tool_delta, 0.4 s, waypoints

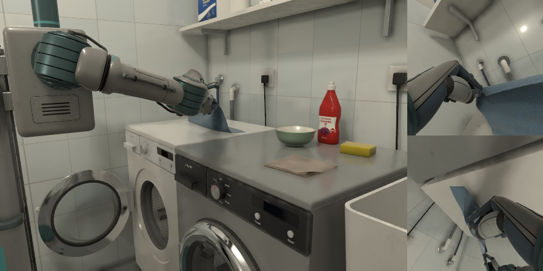R 41 119 1285, 40 -5 91, -6 99 9, 0, tips 19 47 120, 30 56 121, 6 50 122, -8 29 64, -17 31 56. L -97 112 1623, 61 64 47, -30 74 -61, 0, tips 17 -44 123, 25 -48 119, 6 -48 123, -8 -28 64, -17 -31 57. Camera 1107, 0 20 98, 100 2 0

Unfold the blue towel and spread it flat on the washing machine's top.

R465536455488503497500t500524486i490483493m498488493r500500499l500500501 L465559482492501501500t502469482i494512494m497517490r500500499l500500501
